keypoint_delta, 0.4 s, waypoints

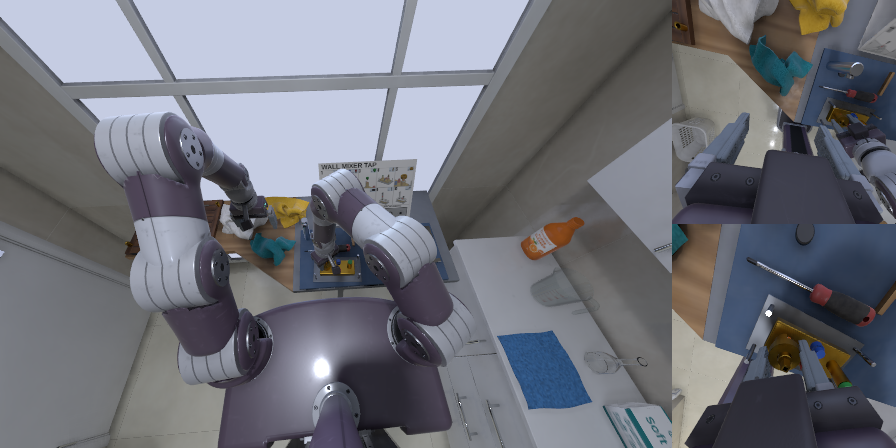R -39 839 348, 0 100 1, 79 -1 62, 42. L -255 632 397, 0 100 0, 100 0 8, 94. Base. Camera 920, 0 84 54, 100 0 0

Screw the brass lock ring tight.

R501501499499499517501500480 L500500500 B500500500
